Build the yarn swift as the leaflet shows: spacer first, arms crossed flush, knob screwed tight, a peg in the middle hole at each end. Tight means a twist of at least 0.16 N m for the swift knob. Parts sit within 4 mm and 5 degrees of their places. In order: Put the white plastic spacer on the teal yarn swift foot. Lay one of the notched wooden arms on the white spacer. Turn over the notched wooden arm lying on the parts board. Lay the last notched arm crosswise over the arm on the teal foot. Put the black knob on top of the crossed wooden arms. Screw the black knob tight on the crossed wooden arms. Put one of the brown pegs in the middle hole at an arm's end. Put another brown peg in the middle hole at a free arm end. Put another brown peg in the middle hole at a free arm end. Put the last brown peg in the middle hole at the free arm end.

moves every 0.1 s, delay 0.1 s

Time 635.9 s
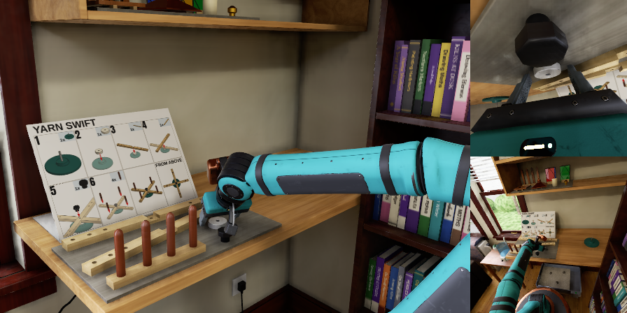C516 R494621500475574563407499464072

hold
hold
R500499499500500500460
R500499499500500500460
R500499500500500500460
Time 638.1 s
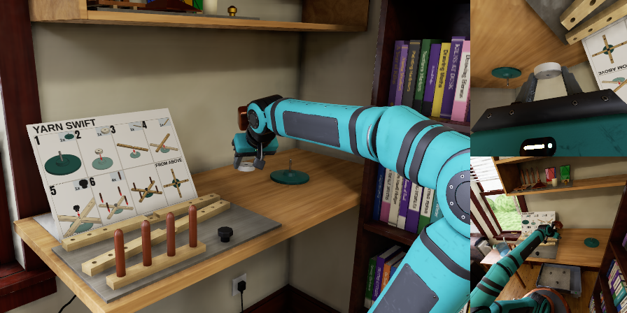C516 R514592536480574564404499471049

R546497572501507499500
R545500572501506499500
R545502573501506500500
R546503573501506500500
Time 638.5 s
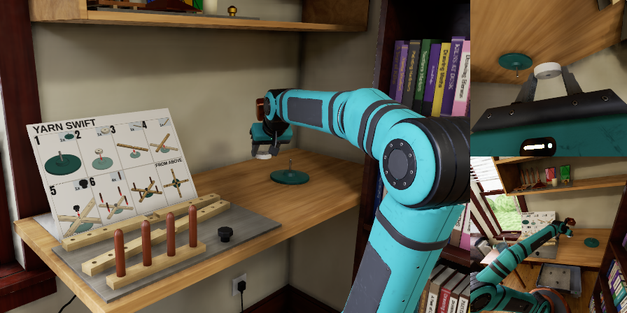C516 R528590559485574565403500477049

R546505573500506500500
R546506573501505499500
R545510571501505499500
R541516565501504499500
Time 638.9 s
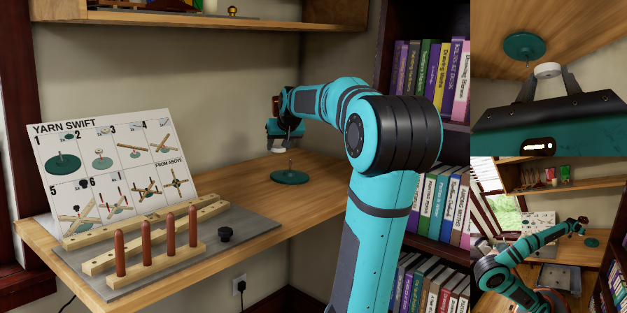C516 R541592583488574566401499483049

R534522554
R523526537501502500500
R513526520
R505518507
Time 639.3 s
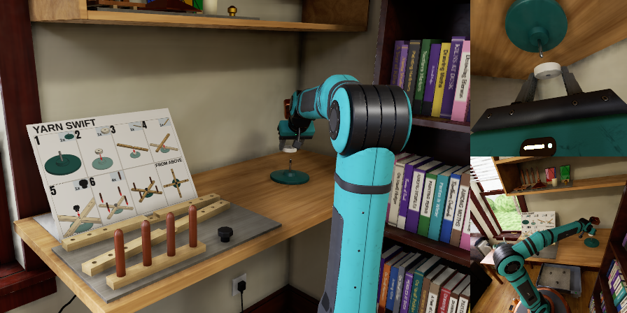C516 R553598602491574566401500486049

hold
R500503499
hold
hold
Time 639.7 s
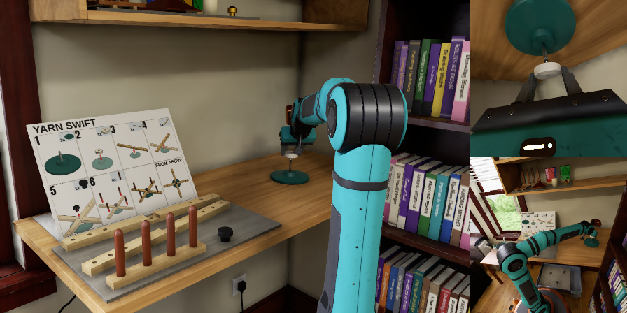C516 R554603604491574567401500487049

hold
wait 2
R500497498
hold
hold
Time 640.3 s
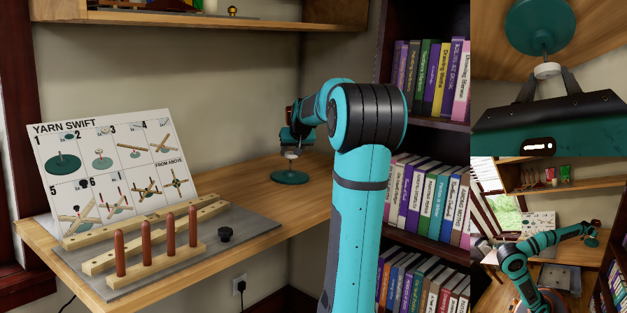C516 R554603604491574567401500487049

R500498498
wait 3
R500500499499500500500
R500502499
R500505499
R500506499
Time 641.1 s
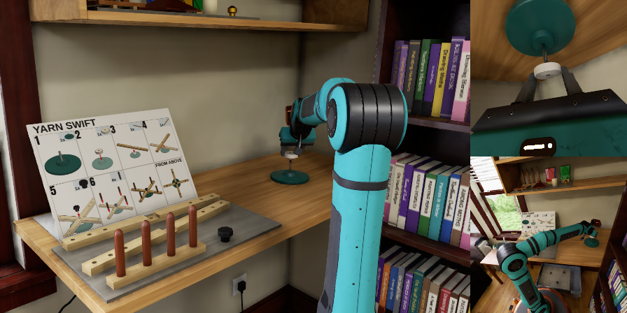C516 R554603604491574566401500487049

R500506498
R500506498
R500506498
R500506499
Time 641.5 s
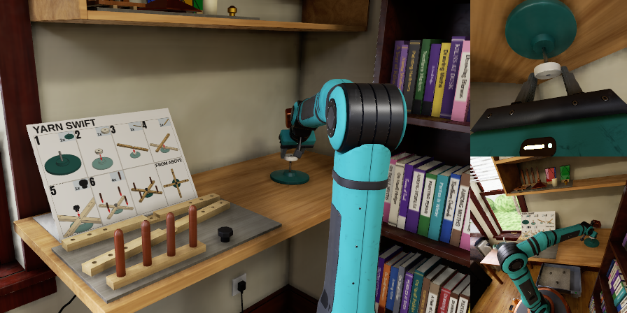C516 R554605604491574566401500487049

R500506499
R500505499
R500505499
R500506498
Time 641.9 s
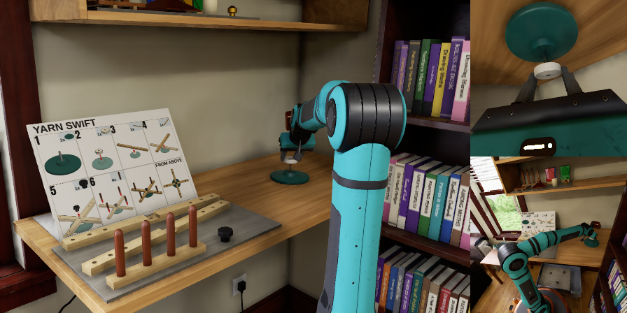C516 R554608604491574566401500487049

R500506498
R500506498
R500506498
R500506498
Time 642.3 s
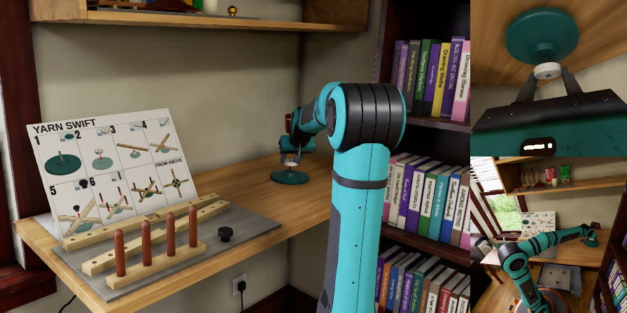C516 R554610604491574566401500487049

R500506498
R500506498
R500506498
R500506498
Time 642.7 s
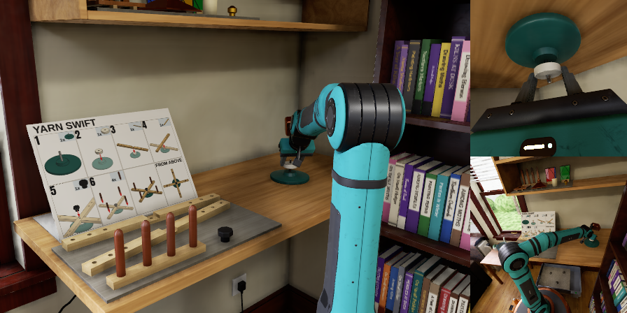C516 R554613604491574567401500487049

R500506499
R500506499
R500506498
R500505498
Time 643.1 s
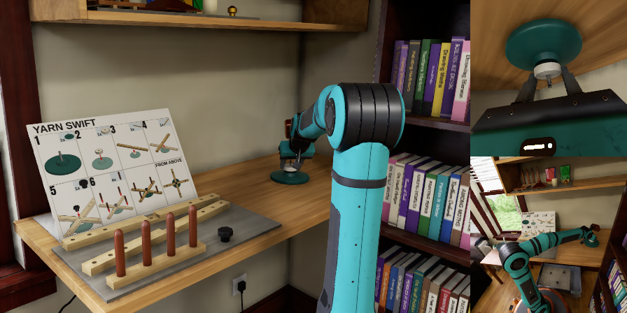C516 R554615604491574566401500487049

R500503498
hold
hold
hold
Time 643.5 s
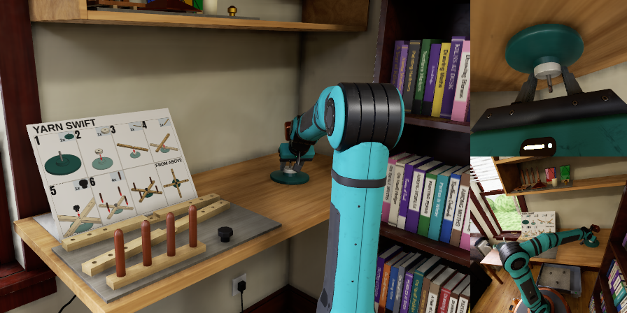C516 R554617604491574567401500487049

R500499499500500500514
hold
hold
hold
